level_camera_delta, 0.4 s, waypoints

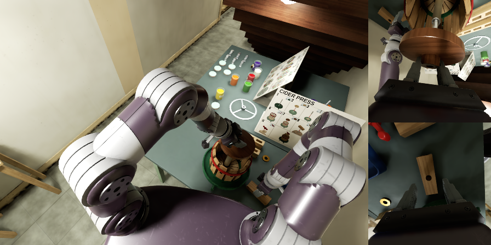R 372 893 222, -1 100 -1, -75 -1 -66, 64. L 225 631 349, 67 74 11, -18 2 98, 40. Base. Camera 967, 0 82 57, 100 0 0

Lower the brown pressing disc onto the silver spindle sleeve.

R500500500 L499580500500500500490 B500500500
